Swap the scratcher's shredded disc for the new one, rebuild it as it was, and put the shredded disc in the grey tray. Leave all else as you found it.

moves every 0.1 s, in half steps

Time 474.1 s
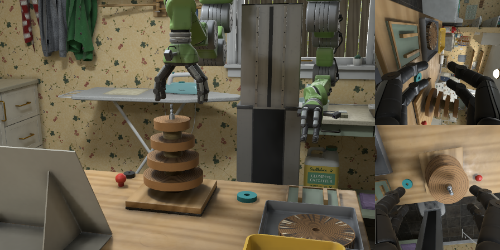C514 R499559559500600499407500536111t519437647i518563646m482563647r482436647e516519631 L596594590469528409491404474032t518524646i518476646m482476647r482525647e644566718

R616518474502490500500
R607544481500492498500
R591568491498494498500
R567590501
R550602506500496500500
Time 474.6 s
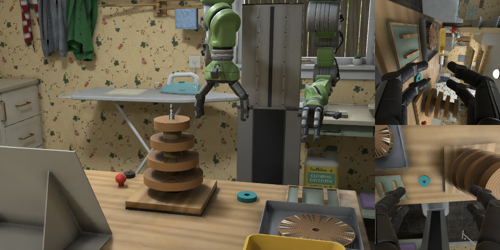C514 R526573554499600500404499530110t519437647i518563646m482563647r482436647e528530628 L596594590469528409492404473032t518524646i518476646m482476647r482525647e644566718

R541610509500496500500
R539610508498496498500
R539608508
R539606510498498500500
R537598510
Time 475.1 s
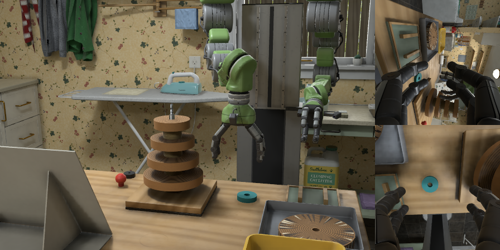C514 R538603556500600501404499527110t519437647i518563646m482563647r482436647e534549632 L596594590469528409491404473032t518524646i518476646m482476647r482525647e644566718

R531588509498498500500
R521564506
R513542504
R506518503
R500504502498498500500
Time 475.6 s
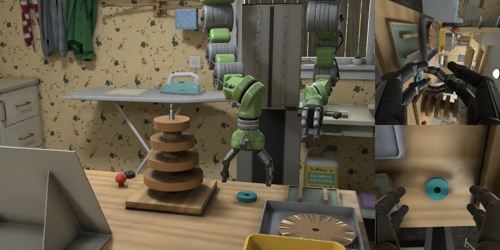C514 R543619557500600501403499526110t519437647i518563646m482563647r482436647e536555633 L596594590469528409491404473032t518524646i518476646m482476647r482525647e644566718

hold
hold
R500514502t500505500i500494500m500494500r500506500
R500532502t500511500i500488500m500489500r500511500
R501542504t500511500i500487500m500488500r500512500
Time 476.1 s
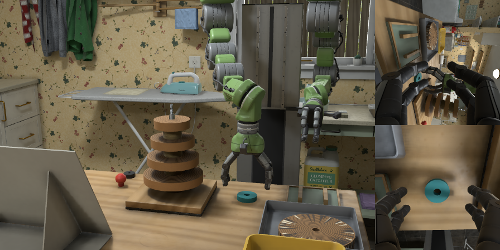C514 R543623557500600500403500525099t519442647i518558646m482558647r482442647e536556633 L596594590469528409491404473032t518524646i518476646m482476647r482525647e644566718

R502540502t500508500i500487500m500488500r500512500
R499538504498500498500t500504500i500487500m500488500r500512500
R500530502t500504500i500494500m500489500r500511500
R500516502t500506500i500495500m500495500r500505500
Rt500508500i500497500m500496500r500504500
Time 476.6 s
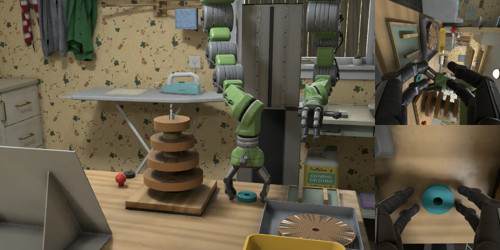C514 R544632557501600500403501525074t519453647i518543646m482541647r482458646e536557633 L596594590469528409491404473032t518524646i518476646m482476647r482525647e644566718

Rt500498500i500497500m500497500r500503500
Rt500503500i500488499m500488499r500512499
Rt500504500i500496500m500497500r500504500
Rt500504499i500495500m500495500r500505500
Rt500505500i500496501m500495501r500504501
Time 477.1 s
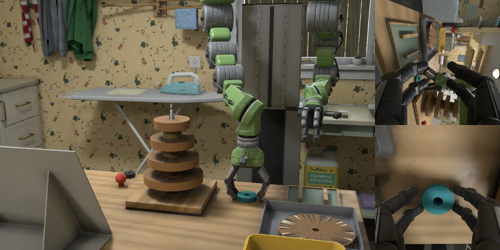C514 R544632557501600500403501525060t519459647i518535646m482535646r482465646e536558633 L596594590469528409491404473032t518524646i518476646m482476647r482525647e644566718

Rt500505500m500495500
Rt500505500i500495500m500495500r500505500
Rt500505500i500495500m500495500r500505500
Rt500505500i500495500m500495500r500506500
Rt500505500i500499500m500500499r500501500
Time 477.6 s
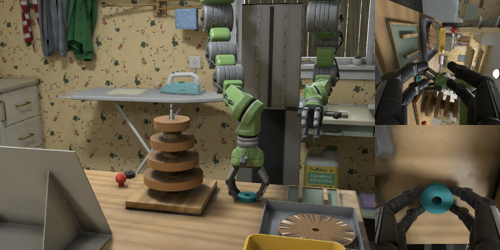C514 R543632557501600500403501525047t519466647i518529647m482528647r482470647e536558633 L596594590469528409491404473032t518524646i518476646m482476647r482525647e644566718

Rt500505500i500501500m500501500
Rt500505500
Rt500503499i500493498m500494499r500507498
Rt500507498i500484496m500485496r500514496
Rt500512497i500477493m500477493r500521494
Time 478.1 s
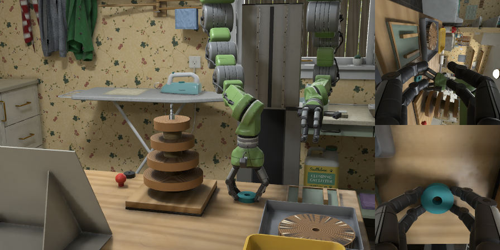C514 R544632557501600500403501525042t519470646i518528646m482528646r482471646e536558633 L596594590469528409491404473032t518524646i518476646m482476647r482525647e644566718

Rt500513496i500478493r500521493
R500496502i500480494m500480494
R500482502m500481494r500522493
R498462502i500480494r500521494
R495442503
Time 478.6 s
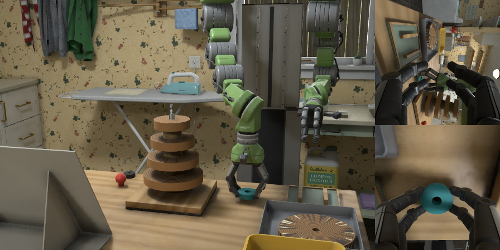C514 R543628557501600500403501525040t519471646i518527646m482527646r482472646e536557634 L596594590469528409491404473032t518524646i518476646m482476647r482525647e644566718

R489426502
R480408499500502500500
R470394495502504500500
R464388494502504500500
R464386494502504500500
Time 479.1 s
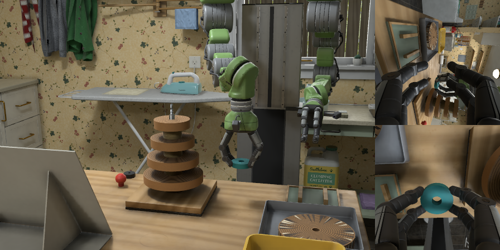C514 R539606556501600499404501527040t519471646i518527646m482527646r482472646e533550633 L596594590469528409492404474032t518524646i518476646m482476647r482525647e644566718

R462384496502504500500
R462384496502504500500
R462386496
R458388495502504500500
R445398501502506500500
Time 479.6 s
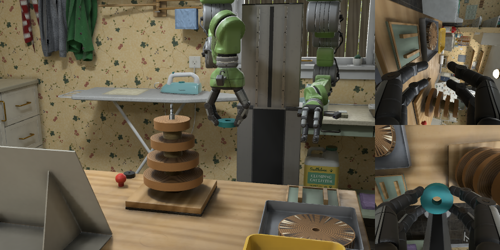C514 R527572554501600499405501530040t519471646i518527646m482527646r482472646e529530628 L596594590469528409491404474032t518524646i518476646m482476647r482525647e644566718

R432416507
R423440514500504500500
R416462519500506500500
R413482524502506500500
R413492524502506502500
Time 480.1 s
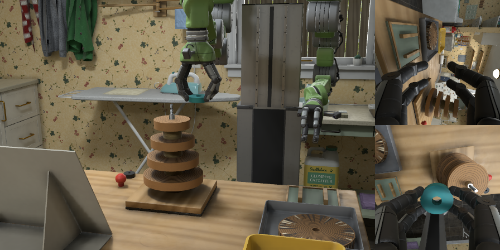C514 R508558556501600499406501534040t519471646i518527646m482527646r482472646e518518630 L596594590469528409491404474032t518524646i518476646m482476647r482525647e644566718

R421498521500504502500
R434500520500504500500
R453500517
R470500511500502502500
R485500506
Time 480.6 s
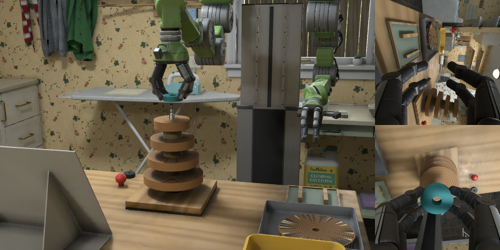C514 R490558561500600500407501538040t519471646i518527646m482527646r482472646e511518632 L596594590469528409491404473032t518524646i518476646m482476647r482525647e644566718

R497498504
hold
hold
hold
hold
R501504504
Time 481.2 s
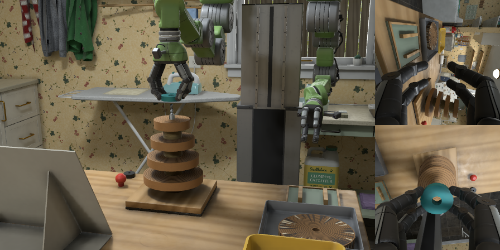C514 R489558561500600500408500538040t519471646i518527646m482527646r482472646e511518632 L596594590469528409491404473032t518524646i518476646m482476647r482525647e644566718

R501510504498500498500
R501518504
R500526502
R500532502
R500532502
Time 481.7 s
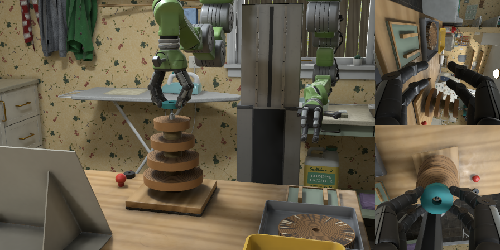C514 R489564561501600499408501538040t519471646i518527646m482527646r482472646e510523633 L596594590469528409491404473032t518524646i518476646m482476647r482525647e644566718

R502530502
R502526502
R501522504
R501520504
R500510502
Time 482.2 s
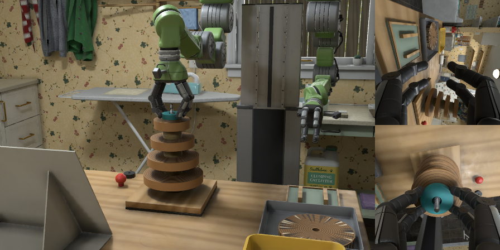C514 R489571562501600499408501538040t519471646i518527646m482527646r482472646e511529633 L596594590469528409491404473032t518524646i518476646m482476647r482525647e644566718

hold
hold
Rt499510498i501485496m501485496r501516496
R502500502500502500500t500503499i500495499m500495499r500506499
Rt500499500i500501500m500501500r500499500
R502500502500498500500t500499500i500501500m500501500r500499500
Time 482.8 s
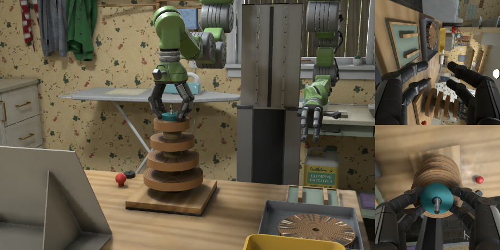C514 R489572562501600499408501539044t519469646i518529646m482528646r482470646e511529633 L596594590469528409491404474032t518524646i518476646m482476647r482525647e644566718

R500500502500498500500t500498500i500501500m500502500r500499500
Rt500498500i500502500m500502500r500498500
Rt500494500i500507500m500507500r500494500
R502496502t500494500i500510500m500510500r500492500
R502480502t500496500i500510500m500511500r500492500
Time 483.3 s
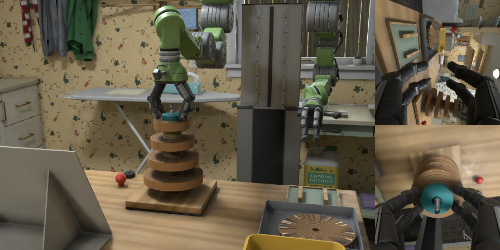C514 R489571562501600500408501538058t519463646i518536646m482536646r482464647e511529633 L596594590469528409491404473032t518524646i518476646m482476647r482525647e644566718

R500458502i500505500m500506500r500496500
R495438503i500501500m500501500r500499500
R488430510i500499500m500498500r500501500
R454452535500498500500
R418480557500496500500i500499500
